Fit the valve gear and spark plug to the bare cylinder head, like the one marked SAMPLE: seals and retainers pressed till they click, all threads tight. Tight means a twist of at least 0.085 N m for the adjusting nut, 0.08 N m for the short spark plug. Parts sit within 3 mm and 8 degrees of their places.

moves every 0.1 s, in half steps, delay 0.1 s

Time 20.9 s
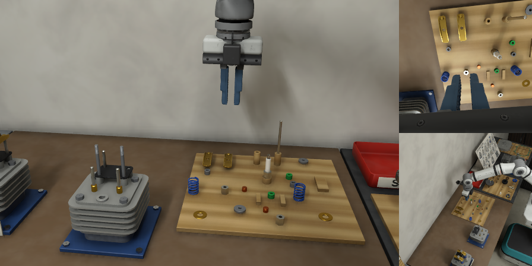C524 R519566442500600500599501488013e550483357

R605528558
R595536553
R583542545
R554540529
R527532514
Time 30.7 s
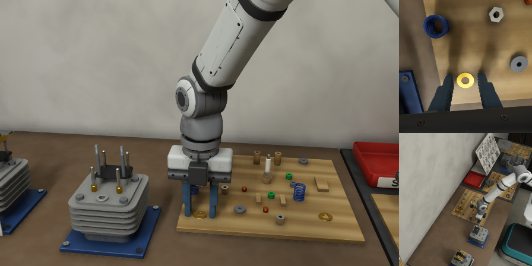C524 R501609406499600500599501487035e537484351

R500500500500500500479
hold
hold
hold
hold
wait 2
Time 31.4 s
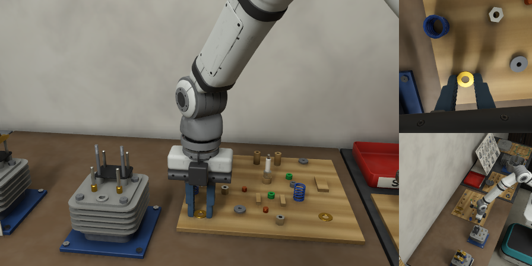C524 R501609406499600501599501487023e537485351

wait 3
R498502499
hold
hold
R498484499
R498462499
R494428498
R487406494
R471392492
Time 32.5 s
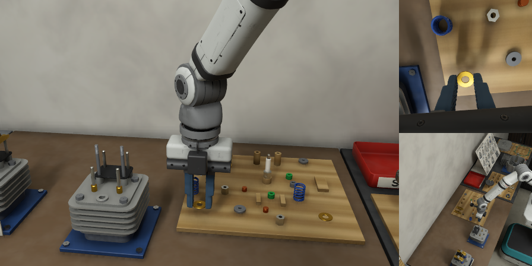C524 R500601406499600501599501487023e538481348

R458390488
R442396484
R431408481
R413424476
R402442473
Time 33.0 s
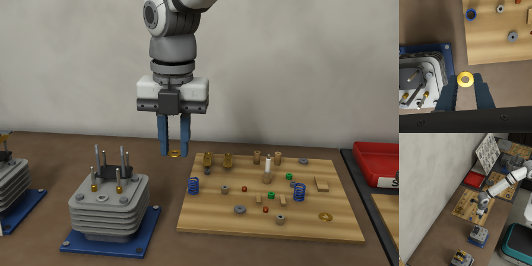C524 R488574403499600501599501488023e539472337

R392468471
R392494471
R409524475
R432546482
R461550491
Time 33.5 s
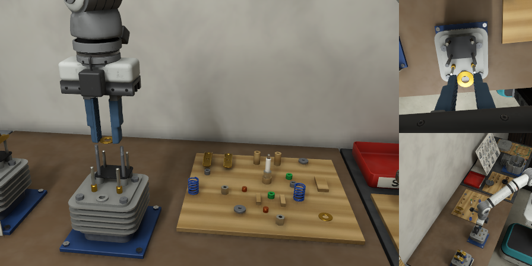C524 R461567395500600500599500487023e526479335

R484540498
R496520499
hold
hold
R502500501
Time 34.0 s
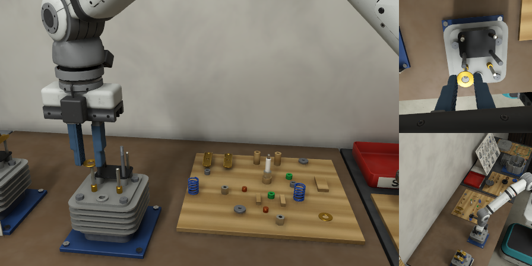C524 R456576394499600500599501488023e521484337

hold
hold
R500506500
R500512500
R500514500
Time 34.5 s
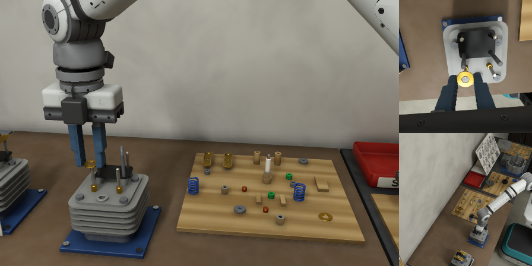C524 R456577394499600500599501488023e521484337

R500514500
R500524500
R500536500
R500542500
R500540500
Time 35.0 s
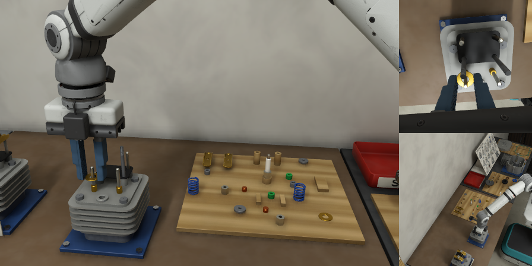C524 R456584394499600500599501488023e520486338

R501528498
R500516500
R500508500
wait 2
R500502500500500500510
hold
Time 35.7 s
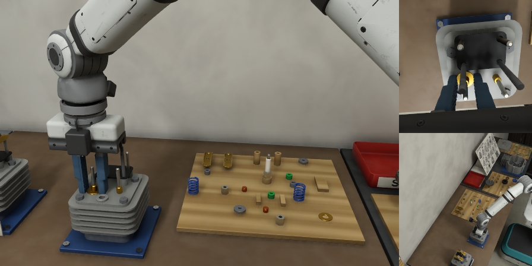C524 R456589394499600500599501487023e518488339

hold
hold
R502492501
R502472501
R508442500
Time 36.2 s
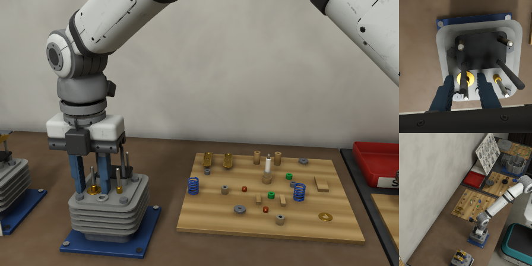C524 R456588394499600500599501487033e519488339

R518414501
R545410504
R575424508
R601450509
R619476512
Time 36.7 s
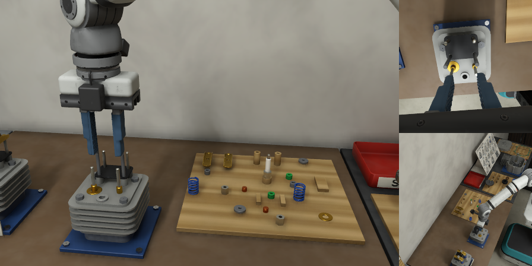C524 R465570395499600501599501488033e528477335

R625500513
R627514514
R625526511
R623534511
R623540513
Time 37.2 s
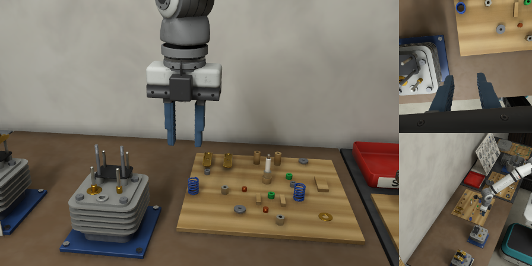C524 R498570398499600501599501488033e546466332

R621544512
R619548512
R615552511
R615556513
R613560512
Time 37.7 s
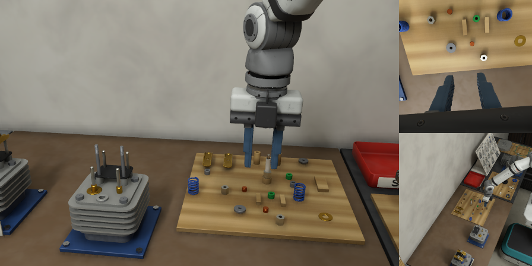C524 R530582401499600501599501487033e558464335

R607564511
R597568510
R576560508
R548548505
R522530502
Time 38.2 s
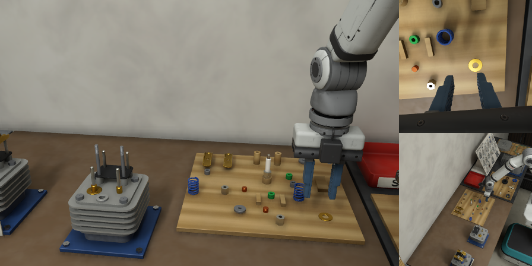C524 R557599404499600500599501487033e567469345

hold
R502502501
hold
hold
R498514499
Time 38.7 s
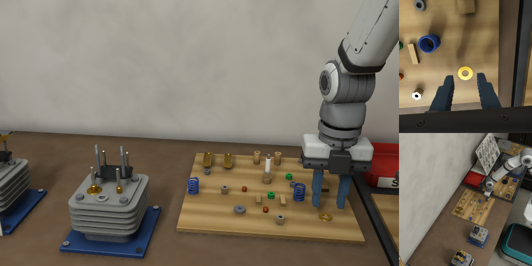C524 R560603405500600501599501487033e568471348

R498528499
R500534500
R500528500
R501514498
hold
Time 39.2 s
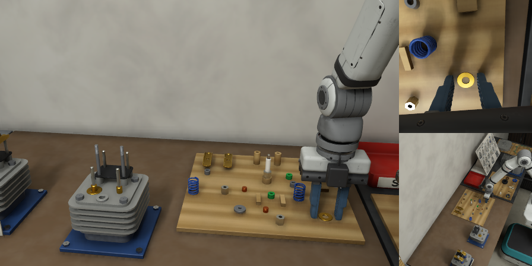C524 R560609405500600501599500487033e568474352

hold
R500502500500500500481
hold
hold
hold
hold
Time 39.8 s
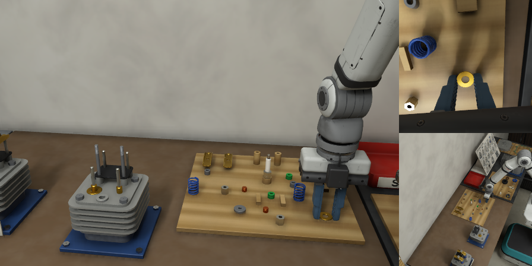C524 R560609405500600501599500488024e568474352

hold
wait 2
R494482498
R484460498
R456438494
R426428490
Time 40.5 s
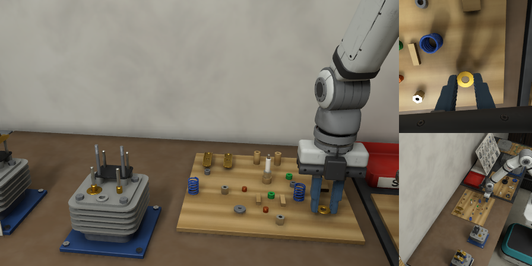C524 R557604404500600501599500487023e567472349

R400430487
R388438486
R382446484
R379452486
R378456485
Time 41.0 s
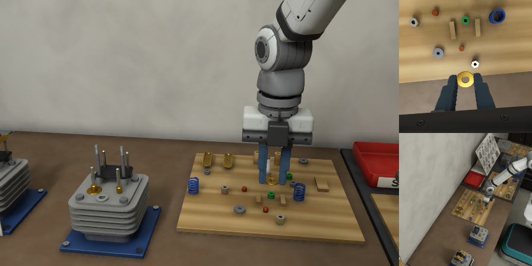C524 R529587401500600501599500487023e557466338

R376460485
R376464485
R374468484
R374472482
R374476482
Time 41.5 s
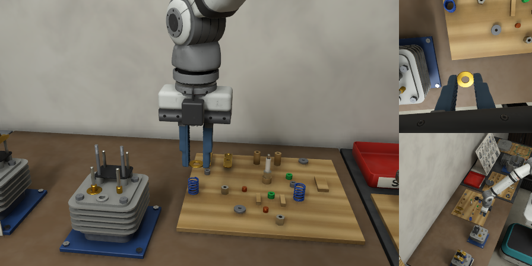C524 R496577396500600501599500487023e544468334

R378484483
R388492486
R418504490
R452514495
R480512499
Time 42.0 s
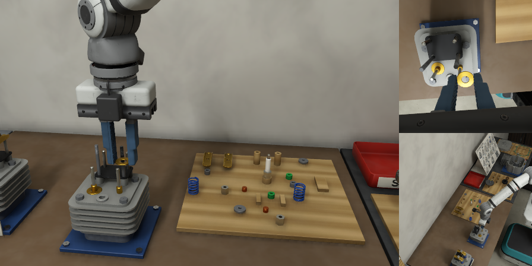C524 R468575393500600500599500488023e530476334

hold
hold
hold
hold
hold
R500504500
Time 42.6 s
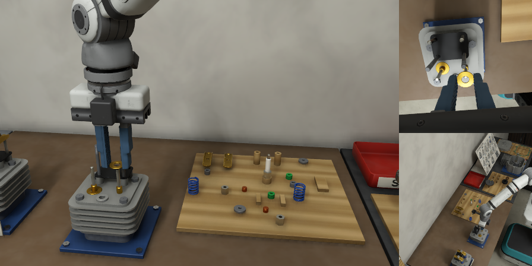C524 R467576393499600501599501488023e528477335

R502510501
R502514501
R500514500
R501524498
R501536498
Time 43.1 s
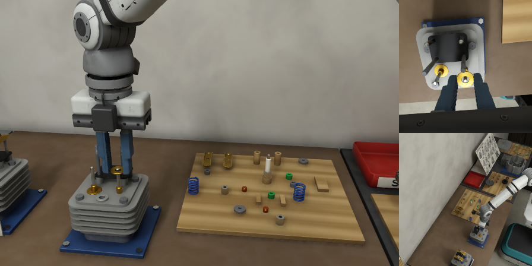C524 R467579393499600501599501487023e527478335

R500542500
R500540500
R500530500
R500518500
hold
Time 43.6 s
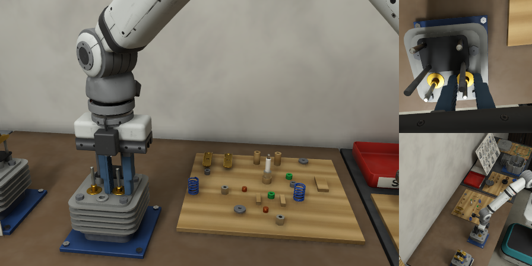C524 R467589393499600501599501488023e525481338

hold
R500502500500500500510
hold
hold
hold
hold
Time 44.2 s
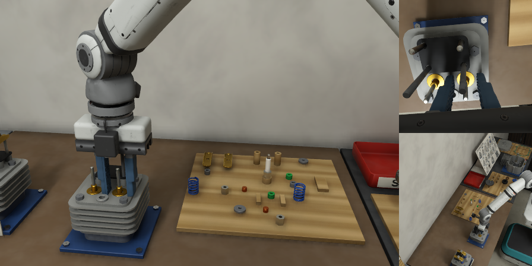C524 R467589393499600501599501488033e525482338

hold
R500498500
R500482500
R500460500
R500430500
R504412501
R516420509
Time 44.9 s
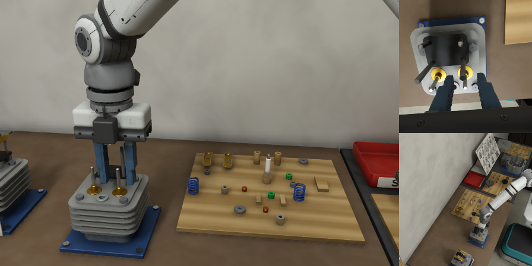C524 R467581393499600501599501488033e527479336

R534440520500498500500
R563464542500484500500
R590482558500468500492
R604498566500452500500
R606510566501442498500
